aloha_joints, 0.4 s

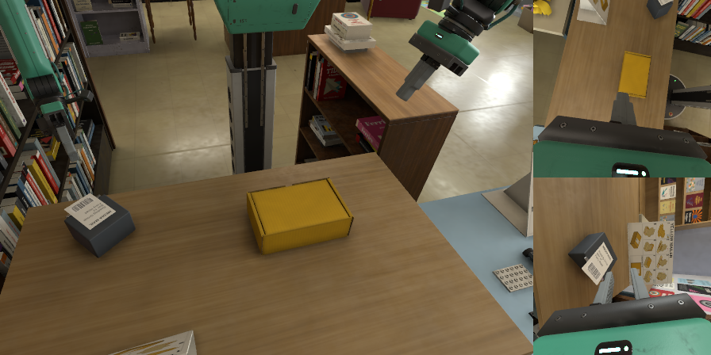R joints 23 102 -94 108 -110 -42 91, 342 -566 201, 84 30 -46, 44 15 89, 30. L joints 102 45 -102 97 118 -62 -43, 615 142 437, 2 -50 -87, -100 -3 0, 0. Torso joints 809. Base. Camera 1120 -268 750, -71 20 -67, 25 97 3
[1.779, 0.790, -1.781, 1.700, 2.053, -1.087, -0.748, 0.00, 0.404, 1.784, -1.641, 1.888, -1.921, -0.741, 1.591, 0.27, 0.809, 0.000, 0.000, 0.000]

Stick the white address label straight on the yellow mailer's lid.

[1.779, 0.788, -1.781, 1.698, 2.054, -1.088, -0.748, 0.00, 0.369, 1.623, -1.712, 1.695, -1.917, -0.984, 1.575, 0.25, 0.809, 0.000, 0.000, 0.000]
